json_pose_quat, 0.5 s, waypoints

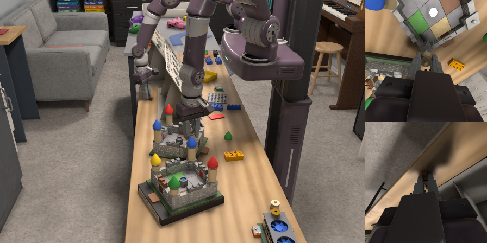R 481 -165 19, -12 7 -99, -57 -82 1, 12. L 314 350 107, 0 -1 -100, -92 -40 0, 25. Base. Camera 409 1455 770, -5 -87 -48, -100 6 0
{"right": {"position": [0.481, -0.165, 0.019], "rotation": [0.017, -0.952, 0.296, 0.069], "gripper": 0.012}, "left": {"position": [0.314, 0.350, 0.107], "rotation": [0.002, 0.837, -0.547, 0.004], "gripper": 0.025}, "base": [0.000, 0.000, 0.000]}

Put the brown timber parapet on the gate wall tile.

{"right": {"position": [0.480, -0.167, 0.019], "gripper": 0.000}, "left": {"position": [0.313, 0.348, 0.107], "rotation": [0.002, 0.837, -0.547, 0.003], "gripper": 0.000}}
